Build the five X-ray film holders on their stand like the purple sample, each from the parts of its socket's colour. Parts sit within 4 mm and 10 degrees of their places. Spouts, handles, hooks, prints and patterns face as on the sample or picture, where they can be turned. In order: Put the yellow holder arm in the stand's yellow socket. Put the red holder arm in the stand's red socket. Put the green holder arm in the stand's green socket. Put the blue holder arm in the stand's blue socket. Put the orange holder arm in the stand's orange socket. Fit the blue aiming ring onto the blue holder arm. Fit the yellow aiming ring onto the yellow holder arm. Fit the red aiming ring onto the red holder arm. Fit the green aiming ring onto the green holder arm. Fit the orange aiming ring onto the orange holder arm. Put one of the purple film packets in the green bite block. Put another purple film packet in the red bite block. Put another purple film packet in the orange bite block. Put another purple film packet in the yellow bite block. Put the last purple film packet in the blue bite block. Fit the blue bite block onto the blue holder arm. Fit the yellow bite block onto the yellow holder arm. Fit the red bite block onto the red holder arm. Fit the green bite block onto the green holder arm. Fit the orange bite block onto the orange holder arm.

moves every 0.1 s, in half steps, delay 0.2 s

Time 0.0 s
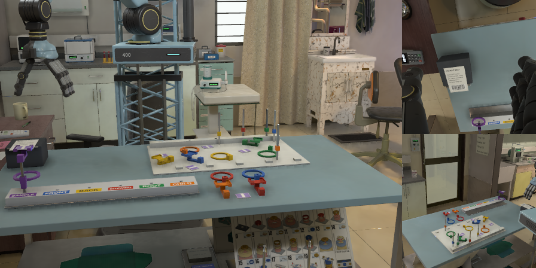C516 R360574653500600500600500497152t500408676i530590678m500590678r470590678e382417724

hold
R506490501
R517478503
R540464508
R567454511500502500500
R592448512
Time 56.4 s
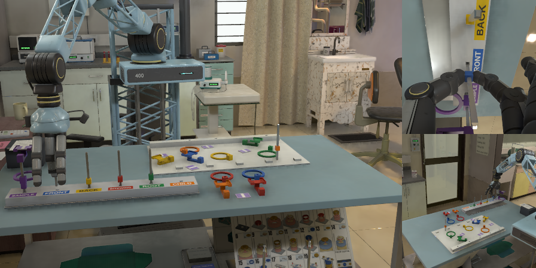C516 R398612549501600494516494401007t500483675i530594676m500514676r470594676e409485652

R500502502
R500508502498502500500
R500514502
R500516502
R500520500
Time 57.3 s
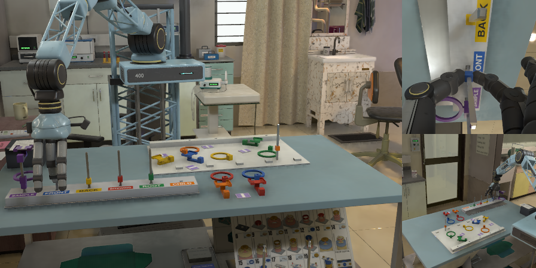C516 R398616549501600493515493401007t500483675i530594676m500514676r470594676e409487651

R500514502
hold
hold
hold
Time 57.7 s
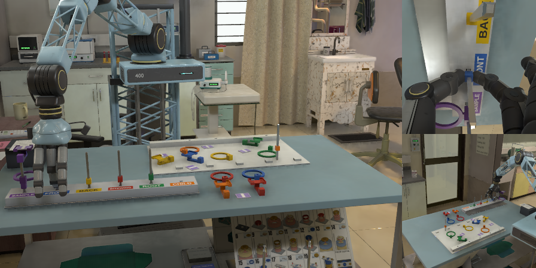C516 R398620549501600493515493401007t500483675i530594676m500514676r470594676e409489650

Rt500511496m500483493
R500498500t500499500m500499500
Rm500501500
R502498500
R502490500t500500499m500500499
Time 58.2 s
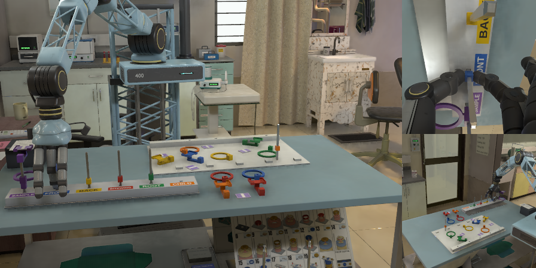C516 R398620549501600493515493401010t500482675i530594676m500515677r470594676e409489650

R500478500t500499500
R500462500t500495500i500502499m500504500r500502499
R500448502t500492500i500515492m500508500r500515492
R504426502t500492501i500520489m500508501r500520489e498460520
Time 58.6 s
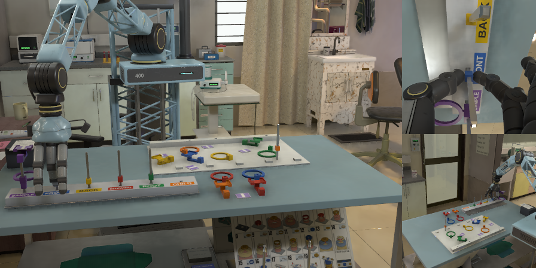C516 R398617549501600493515493401013t500480675i530594676m500516677r470594676e409488651

R513412507t500496501i500522486r500517490
R542414519i500516489m500502501r500515490
R573424532i500511491r500512491
R598442545i500507494r500509493
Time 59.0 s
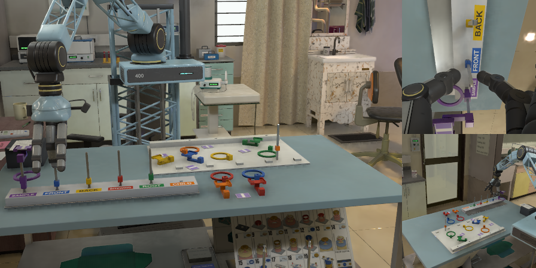C516 R402600551501600492515492401028t500473676i530617663m500524678r470615665e411475657

R607454550r500505496
R611466552
R613472552r500501499
R615478553
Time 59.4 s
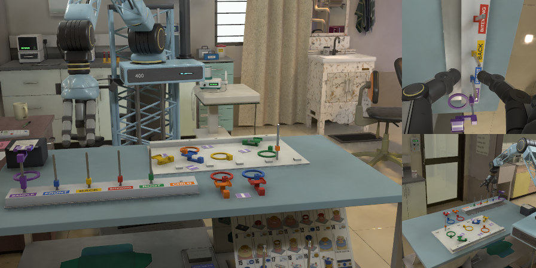C516 R423589560501600492515492401028t500473676i530624657m500524678r470624657e422460664

R615484553r500501499
R617488555r500502498
R615488555e550468525
R615490555
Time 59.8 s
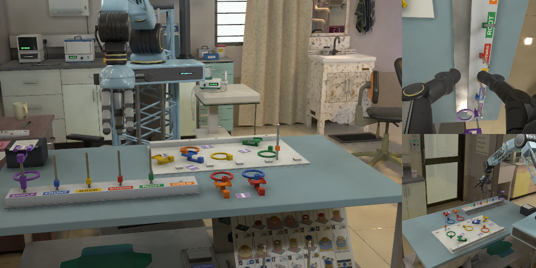C516 R447586572501600492515492401028t500473676i530624657m500524678r470623659e435451671

R615494555r500503497
R617496555502500498500
R617496555
R615498555
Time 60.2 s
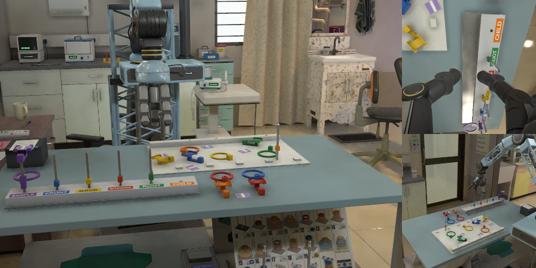C516 R468584582501600492515492401028t500473676i530624657m500524678r470622659e443446675

R615500553502500500500
R617502555
R615502553
R615502555
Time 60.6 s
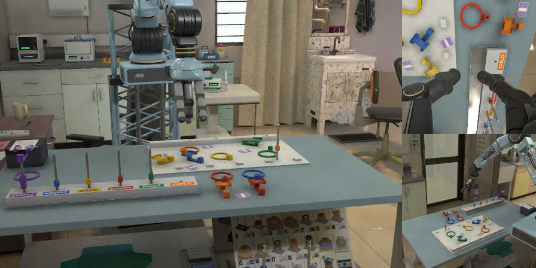C516 R496584594501600494514493401028t500473676i530624657m500524678r470622659e459443681

R615504555e551500514
R615506555
R613508552
R615510555
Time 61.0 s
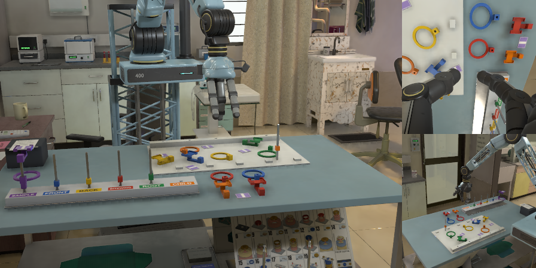C516 R519585606501600494514494401028t500473676i530624657m500524678r470622659e470442684

R617512555
R615514555
R613516552
R605520550
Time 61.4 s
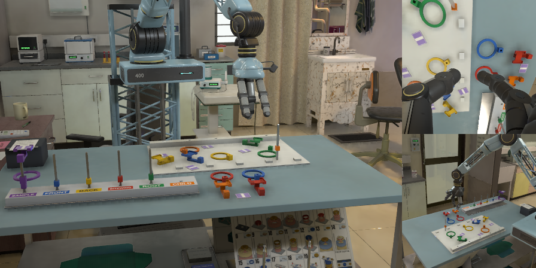C516 R541587615501600494514494401028t500473676i530624657m500524678r470622659e480444687

R594522546
R569524534
R544522521
R521514510502500498500
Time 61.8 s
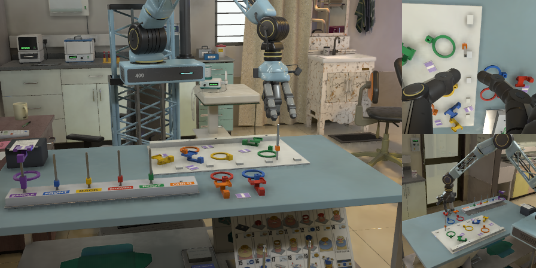C516 R562591625500600494514494401028t500473676i530624657m500524678r470622659e494449689

hold
hold
hold
hold
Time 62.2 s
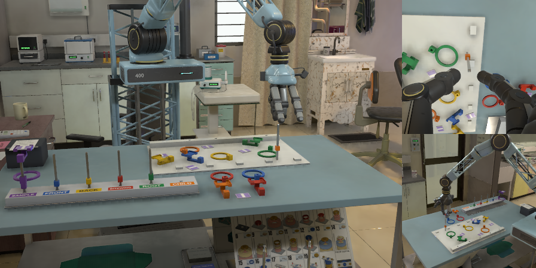C516 R566594627501600495514494401028t500473676i530624657m500524678r470622659e498451689

hold
R496500500
hold
hold
hold
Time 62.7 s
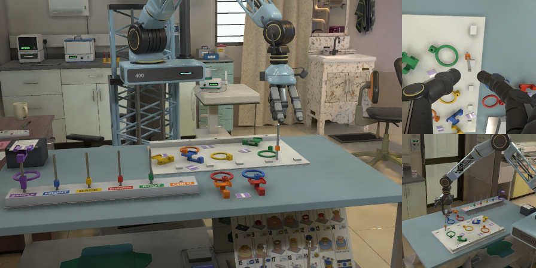C516 R566594627501600495514494401028t500473676i530624657m500524678r470622659e498451689

R500514498500498500500
R500532498498496500500
R500558498498496500500
R500574500500494500500
R500580498500494500500
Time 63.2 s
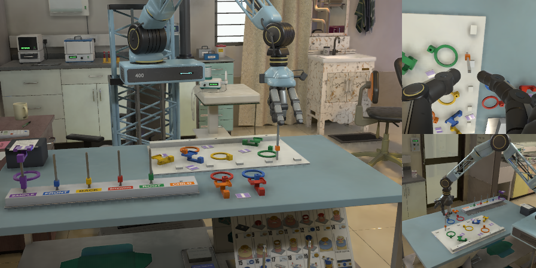C516 R566597627501600494516494401028t500473676i530624657m500524678r470622659e499453688

R500576498e519544472
R500562500498498500500
R500544500
R500528502
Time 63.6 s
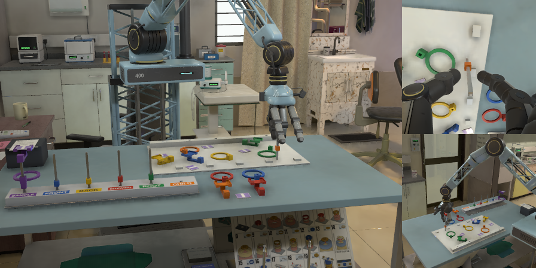C516 R566615627501600494519494402028t500473676i530624657m500524678r470622659e504463682

R500520502
hold
hold
R498498500
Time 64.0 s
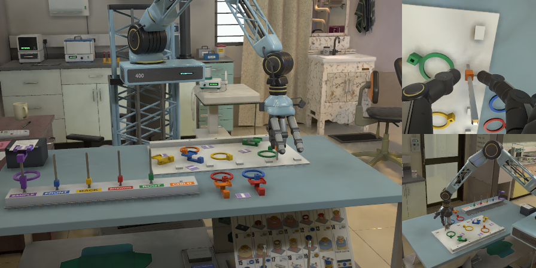C516 R566621627501600494520494402028t500473676i530624657m500524678r470622659e506466681

R498500500
Rt500502500m500499500r500502498
R500502500t500505500m500495500
Rt500509500m500492500
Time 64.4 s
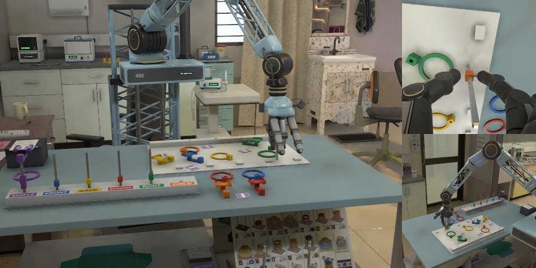C516 R566621627501600493520493402028t500473676i530624657m500524678r470622659e506466680

Rt500507500r500503497
Rt500506498i500498502m500491497r500502498
Rt500501500i500501500m500499500r500504497
R500498500t500501500m500498500
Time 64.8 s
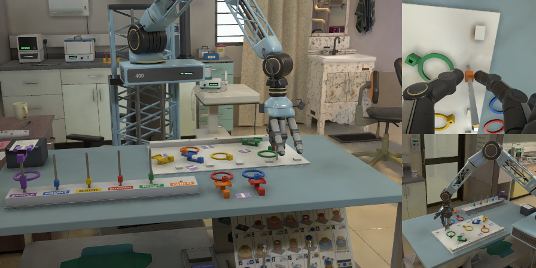C516 R566621627501600493520493402013t500481676i530624657m500517678r470621660e506466680

R500490498t500510497i500497503m500486495r500501499
R496482496500502500500t500519492i500494505m500473487r500495504
R483474488500508500500t500523489i500491507m500467482r500493506
R468472476500518500500t500521490i500491507m500469484r500492506
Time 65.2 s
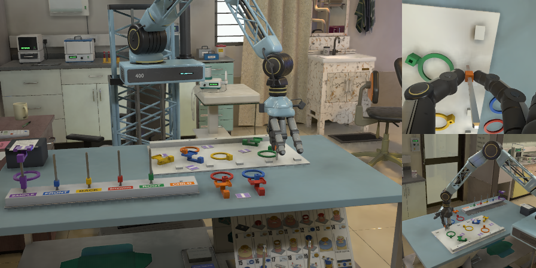C516 R566620626501600493520493402010t500482676i530624658m500515678r470623658e506466681

R446470458502530500500i500492506r500492506
R430470444502540500500i500492505r500492506
R417472433500546500500i500492505r500492505
R411478430500550500500i500492505r500492505
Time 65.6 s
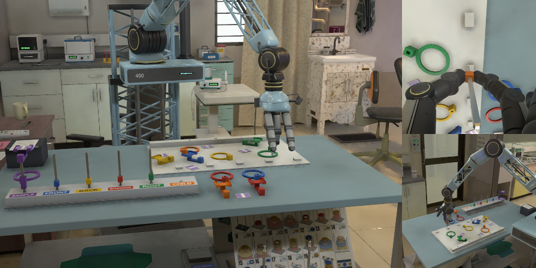C516 R560615622500600494507494400007t500484675i530614666m500514677r470615665e502462681

R409482428500552500500t500520491i500492505r500493505
R407484428500552500500i500492504r500492504
R407486426500552500500r500495503
R409488426500552502500i500496502r500500499e469508474
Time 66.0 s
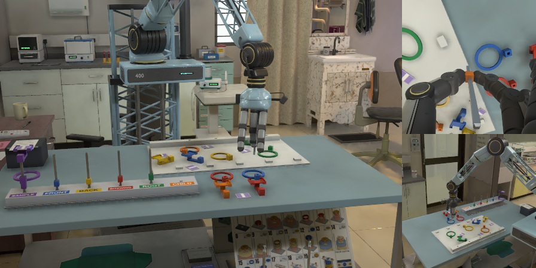C516 R542610607498600494472494404007t500484675i530604672m500514677r470606671e495460678

R407492428500552502500i500496502r500498501e469512470
R407494428500552500500e473516471
R407496428500552500500r500495502e477520471
R407498426500552500500
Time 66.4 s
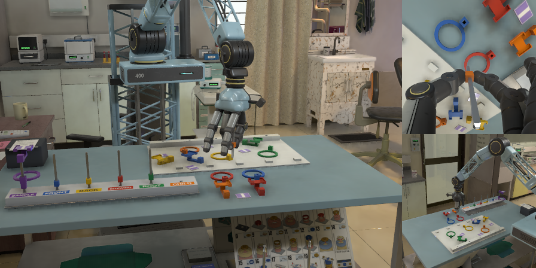C516 R522607592496600495438494422007t500484675i530598675m500514677r470602673e488461673

R409500426500552500500
R409504428500550502500i500499500r500497501
R415508432498548502500
R420514439498544500500
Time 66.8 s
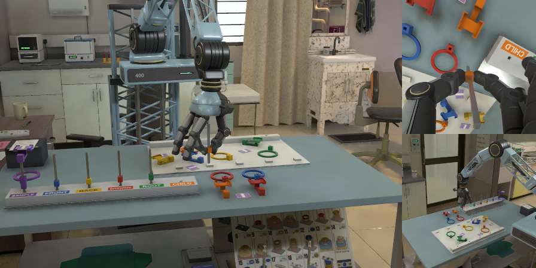C516 R503607577495600498413495450007t500484675i530595676m500514677r470597675e483466666

R440520455498532500500
R463522470500520500500
R485516486500510502500
hold
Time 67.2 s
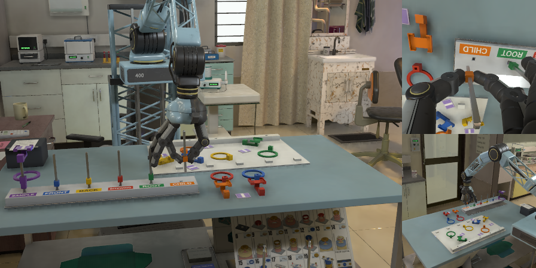C516 R487610564495600499402495479007t500484675i530594676m500514677r470594676e478474659

hold
hold
hold
hold
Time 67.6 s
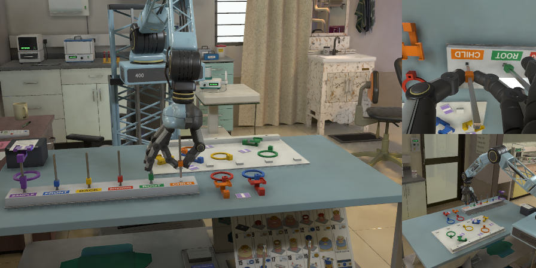C516 R485612563494600499402494484007t500484675i530594676m500514677r470594676e478477657

R502498502
hold
hold
hold
R502506500498504500500
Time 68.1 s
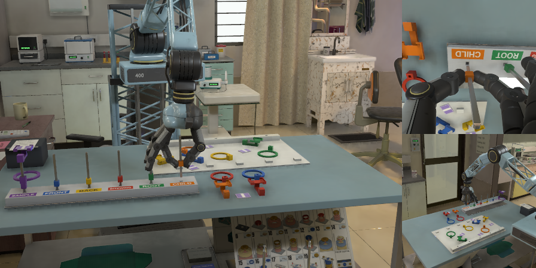C516 R485611563494600499402494484007t500484675i530594676m500514677r470594676e479477658

R502514500498506502500
R502518500
R500518500500502502500
R498520500
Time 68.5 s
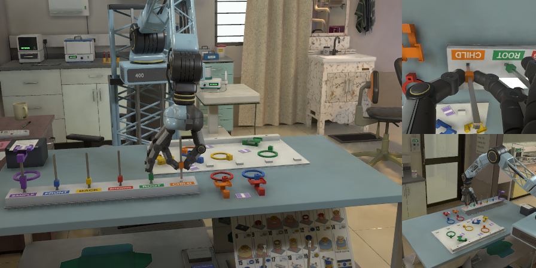C516 R485613563493600499401493486007t500484675i530594676m500514677r470594676e479477658

R500522500
R500522500
R500518502
R500516502
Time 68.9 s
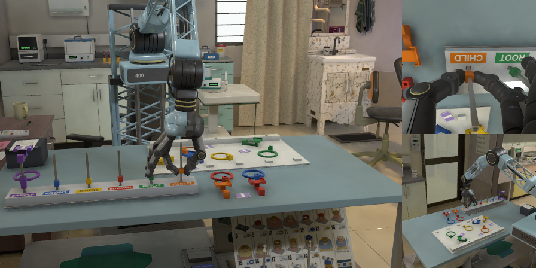C516 R485618563492600499401492487007t500484675i530594676m500514677r470594676e481480656

R500514500
R500508500
hold
hold
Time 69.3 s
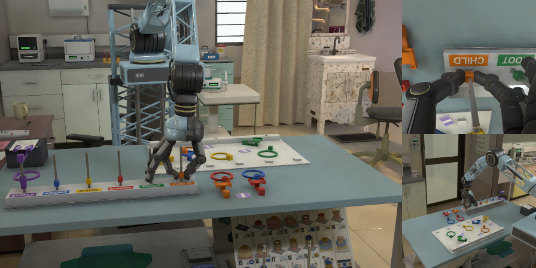C516 R485621563492600499401492487007t500484675i530594676m500514677r470594676e481482655

hold
Rt500510496m500484493
R500502500t500500499m500499500
Rt500499500m500501500
R500500500
R500490500t500499500
R500478500t500499500m500500499
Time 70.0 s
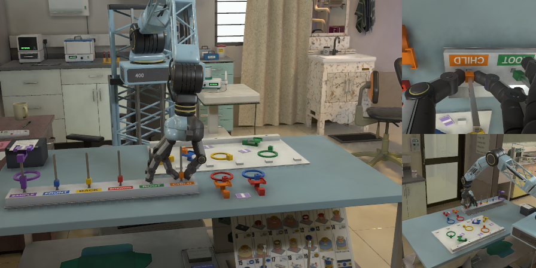C516 R485621563492600499401492487011t500482675i530594676m500517678r470594676e481482655

R500458500t500495500i500502499m500504500r500502499
R500440500t500491500i500515492m500508500r500515492
R500418500i500517491r500517491
R500406500500498500500t500495501i500517490r500517490
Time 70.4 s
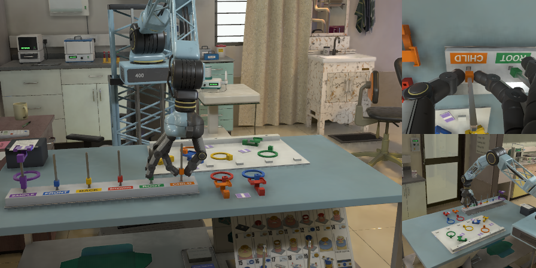C516 R485616563492600499401492487014t500481675i530595676m500518677r470594676e481480657

R504416502500492500500i500516489r500515490
R512438505502482500500i500513490m500500501r500513490
R523462509502464500500i500510492r500510492
R533474512500446500500r500506495e485476512
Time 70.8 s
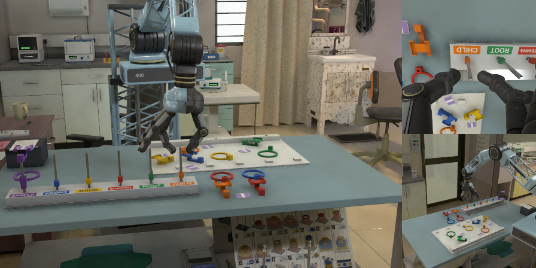C516 R486597563493600498402492483028t500473676i530617663m500525677r470616664e479468663

R540486516500436500500
R543492515500432498500
R547498515502430498500i500501499
R544502517502430500500
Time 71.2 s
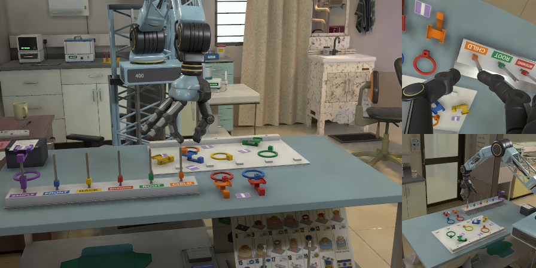C516 R492593565493600496413492452028t500473676i530624658m500524678r470624657e477465665

R544504517500430500500
R544504517500430498500
R544506517502430498500
R543508515502430498500
